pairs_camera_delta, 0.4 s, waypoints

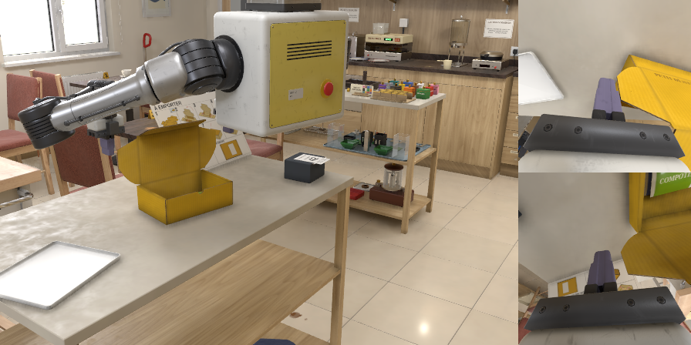R -105 -150 1860, -5 96 28, -75 15 -65, 0. L -451 -66 1621, 0 95 32, 69 -23 69, 0. Base. Camera 665, 0 -95 -32

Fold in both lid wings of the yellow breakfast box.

R: position x=-38 y=-5 z=+28 rotation rx=+2.5 ry=+0.8 rz=-2.4 | L: position x=-4 y=-2 z=+6 rotation rx=+0.0 ry=+4.7 rz=+1.6
